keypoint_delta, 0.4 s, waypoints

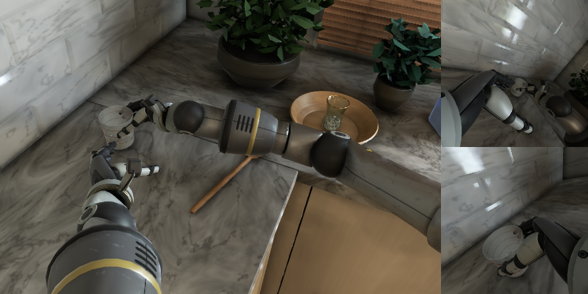R -204 599 728, -85 52 -11, -11 3 99, 70, tips 12 -4 105, 17 79 106, 3 78 105, -10 74 103, -23 76 91. L -129 481 488, 44 40 81, 88 1 -48, 81, tips 12 10 103, 18 -87 105, 3 -89 105, -11 -90 102, -23 -87 86. Camera 657, 4 67 74, 100 -5 0

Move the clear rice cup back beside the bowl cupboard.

R500500500501499493500500506t501496499i500506499m500507500r500508500l500506498 L500500500t500500500i500499500m500500500r500501500l500499499
